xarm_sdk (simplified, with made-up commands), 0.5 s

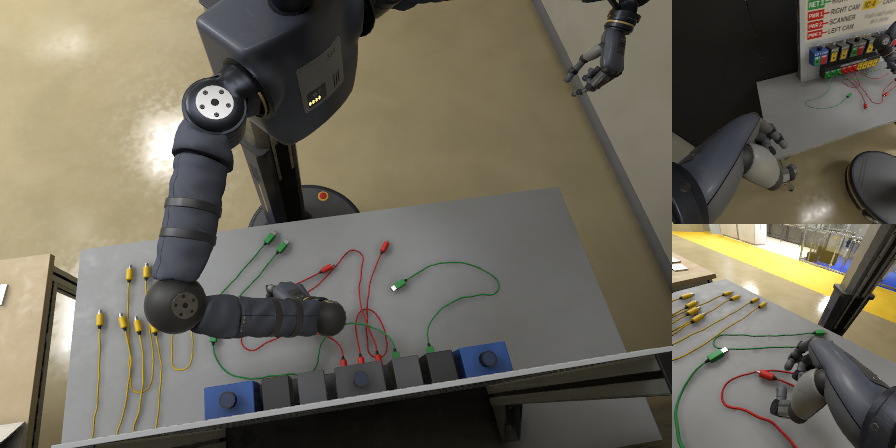R 285 -375 66, -18 -43 -89, -92 40 -1, 14, tips 17 26 106, 17 67 108, 6 43 74, -10 40 67, -22 39 59. L 502 490 296, -29 -37 -88, -79 62 0, 15, tips 15 -25 124, 15 -68 125, 7 -43 74, -10 -40 66, -22 -39 60. Base. Camera 547 -451 1108, -26 31 -91, 75 66 1
right.set_servo_cartesian([285.4, -374.8, 66.1, -179.5, -27.4, -113.7])
right.set_gripper_position(125)
right.move_thumb(17.1, 25.9, 106.2)
right.move_index(17.3, 66.6, 107.5)
right.move_middle(6.3, 43.4, 74.2)
right.move_ring(-10.4, 40.4, 66.5)
right.move_little(-21.8, 39.1, 59.2)
left.set_servo_cartesian([501.7, 489.8, 295.9, 180.0, -28.2, -128.2])
left.set_gripper_position(137)
left.move_thumb(15.0, -25.3, 124.2)
left.move_index(15.0, -68.4, 125.5)
left.move_middle(6.7, -43.0, 74.0)
left.move_ring(-10.0, -40.0, 66.0)
left.move_little(-21.5, -39.2, 59.6)
base.move(0.0, 0.0, 0.0)

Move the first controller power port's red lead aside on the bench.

right.set_servo_cartesian([268.4, -385.9, 32.4, -179.8, -25.1, -117.1])
right.set_gripper_position(111)
right.move_thumb(17.2, 26.9, 106.5)
right.move_index(16.9, 66.5, 108.1)
right.move_middle(6.1, 43.4, 74.7)
right.move_ring(-10.4, 40.5, 66.3)
right.move_little(-21.3, 39.1, 58.7)
left.set_servo_cartesian([501.6, 490.0, 295.9, 180.0, -28.2, -128.2])
left.set_gripper_position(136)
left.move_thumb(14.9, -24.5, 124.0)
left.move_index(14.8, -68.1, 125.4)
left.move_middle(6.6, -43.1, 74.2)
left.move_ring(-10.0, -40.2, 66.2)
left.move_little(-21.3, -39.0, 59.7)
